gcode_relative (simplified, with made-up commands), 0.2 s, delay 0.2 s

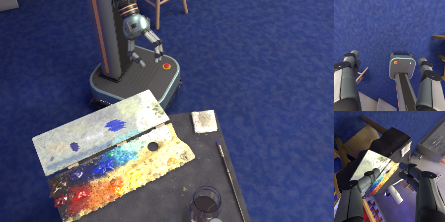R 323 -447 888, 58 -38 -71, 81 20 55, 41, tips 0 -30 145, 12 29 147, -12 29 147. L 544 237 895, 0 0 -100, 0 -100 0, 126, tips 0 75 145, 12 -74 147, -12 -74 147. Camera 655 -1098 1621, -22 54 -81, 92 40 2

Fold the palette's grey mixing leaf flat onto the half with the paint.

T1 G91 G1 X0.9 Y-0.1 Z-13.0 A0.0 B0.0 C0.0 S41.9
T2 G91 G1 X0.8 Y-0.2 Z-13.3
